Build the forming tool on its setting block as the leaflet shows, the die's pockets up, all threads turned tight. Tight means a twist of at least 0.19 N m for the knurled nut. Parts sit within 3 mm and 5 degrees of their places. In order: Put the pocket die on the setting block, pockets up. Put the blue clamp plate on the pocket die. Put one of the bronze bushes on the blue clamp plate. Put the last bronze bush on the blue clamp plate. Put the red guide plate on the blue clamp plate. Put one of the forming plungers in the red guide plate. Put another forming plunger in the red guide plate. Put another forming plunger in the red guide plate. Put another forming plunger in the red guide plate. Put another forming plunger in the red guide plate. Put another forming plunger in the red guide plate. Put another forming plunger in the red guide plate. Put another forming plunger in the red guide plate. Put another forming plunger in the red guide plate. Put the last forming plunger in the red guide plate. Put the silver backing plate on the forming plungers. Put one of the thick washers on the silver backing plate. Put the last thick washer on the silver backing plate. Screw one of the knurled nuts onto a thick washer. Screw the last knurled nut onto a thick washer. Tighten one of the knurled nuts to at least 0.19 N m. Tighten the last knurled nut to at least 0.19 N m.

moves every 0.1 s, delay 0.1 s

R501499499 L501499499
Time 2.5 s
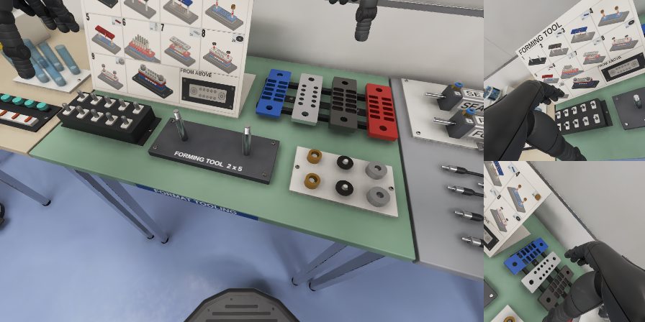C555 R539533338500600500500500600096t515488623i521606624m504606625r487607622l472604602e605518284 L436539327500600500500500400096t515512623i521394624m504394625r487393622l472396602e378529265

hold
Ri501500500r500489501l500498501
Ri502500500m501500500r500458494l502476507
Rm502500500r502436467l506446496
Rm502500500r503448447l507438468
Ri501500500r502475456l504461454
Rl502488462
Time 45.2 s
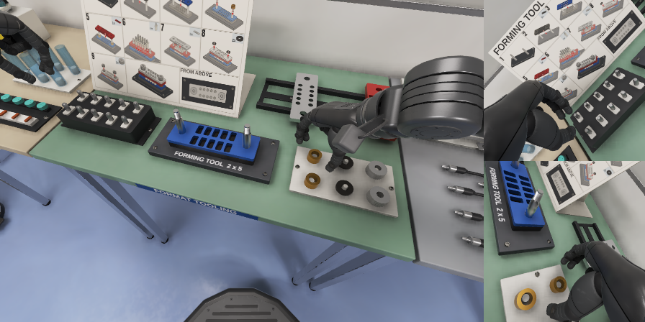C555 R539589319500600500452500588068t515505625i524588625m506588625r490541566l479539559e624528268 L402564349504600506448507415018t515469624i524436626m506437625r490460566l479461560e370545256

R502504502t500502500i500498500m500497500
R504509505t500508500i500492500m500492500
R503511504t500511500i500488500m500488500
R502508502t500511500i500488500m500488500
R501504500t500510500i500495500m500495500
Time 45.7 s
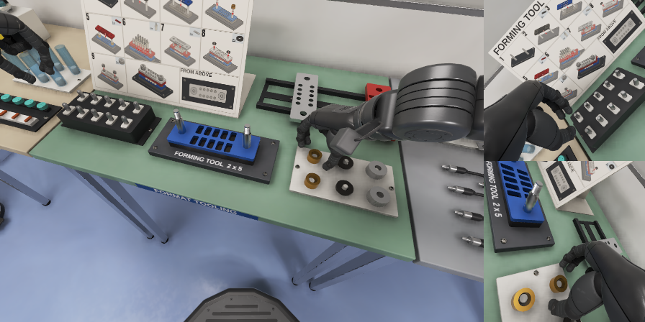C555 R540593321500600500452500588047t515515625i524577626m506577625r490541566l479539559e624530268 L402564349504600506448507415018t515469624i524436626m506437625r490460566l479461560e370545256

Rt500503500i500495500m500495500
Rt500503500
Rt500500499i500498500m500499500
R500499499t501508499i500496499m500496499r500500499l500500499
Rt500505500i500495500m500495500r500499500l500500501
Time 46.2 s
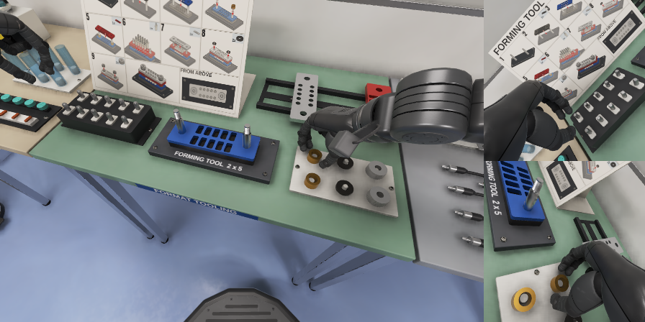C555 R540593321500600500453500588037t515521624i523572625m506572625r490541566l479539559e624530269 L402564349504600506448507415018t515469624i524436626m506437625r490460566l479461560e370545256

hold
Rt500503500i500496500m500496500r500500501l500500501
Rt500504500i500495500m500495500
Rt500504500i500495500m500495500
Rt500499500i500495500m500495500
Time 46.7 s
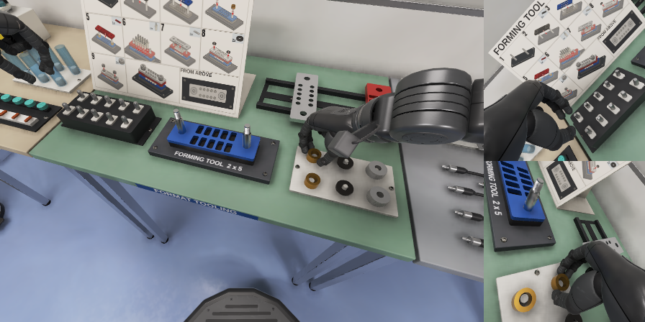C555 R540593321500600500452500588023t515526624i524564625m506564625r490540566l479539560e624530269 L402564349504600506448507415018t515469624i524436626m506437625r490460566l479461560e370545256

Ri500497500m500498500
Rt500508498i500497499m500497499r500500499l500500499
Rt501518495i499495498m500495497r500500497l501500497
Rt502523493i499493497m500492496
R501498499t502520494i498491497r500500497
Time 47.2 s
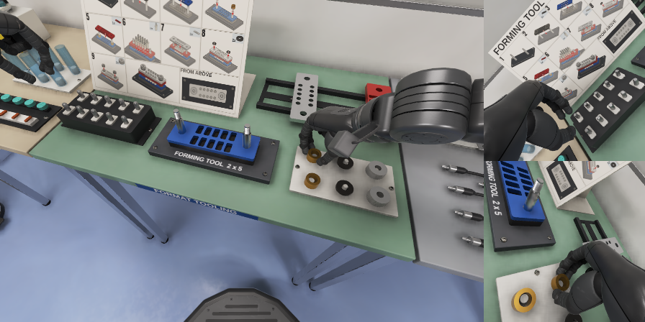C555 R540593321500600500452500588020t515528624i524563625m507563625r490540564l479539558e624530269 L402564349504600506448507415018t515469624i524436626m506437625r490460566l479461560e370545256

R501496499r500500497l501500497
R501490499m499491496
R501482499r500500497e499490496
R499471500i499491497r500500497l500500498
R497459500
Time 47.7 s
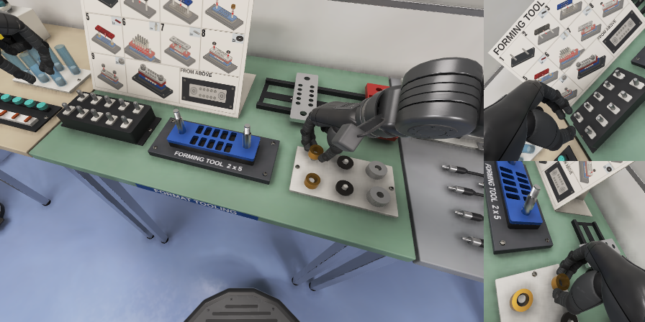C555 R540588321500600500453500588020t515528624i523563625m506563625r491540560l480539555e624527267 L402564349504600506448507415018t515469624i524436626m506437625r490460566l479461560e370545256

R490452501r500501497l500500498
R480450503e482472508
R466458505e471469519
R454469507r499501499l500501499e462468526
R446482508e454473532
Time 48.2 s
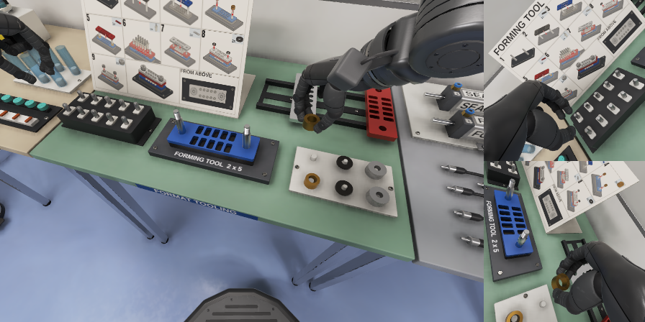C555 R528568323500600500452500588020t515528624i524563625m506563625r491541557l479539552e614515273 L402564349504600506448507415018t515469624i524436626m506437625r490460566l479461560e370546256

R443491509e450478532
R443497509r500501499l500501499e448484531
R443499509e445488529
R443499509e445490525
R443499509e445493522
